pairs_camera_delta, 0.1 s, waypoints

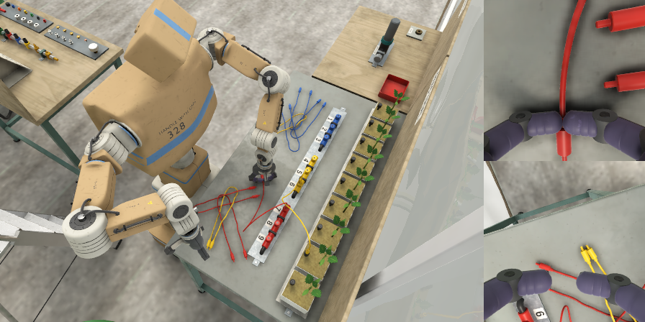R -142 280 1052, 6 55 83, -62 -63 46, 18, tips 0 -18 130, 0 17 130. L 88 87 1395, 0 52 85, -99 11 -7, 0, tips 0 7 128, 0 -9 129. Base. Camera 2083, 0 -52 -85

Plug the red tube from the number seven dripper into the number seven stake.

R: position x=+0 y=+0 z=+0 rotation rx=-0.2 ry=+0.4 rz=+0.1 grip=-1 thumb thumb_x=+0 thumb_y=-1 thumb_z=+0 index index_x=+0 index_y=+1 index_z=+0 | L: position x=+0 y=-3 z=-4 rotation rx=-0.3 ry=-0.1 rz=-0.4 thumb thumb_x=+0 thumb_y=-22 thumb_z=-19 index index_x=+0 index_y=+34 index_z=-33 | base forward=+0 left=-1 turn_left=+0.0
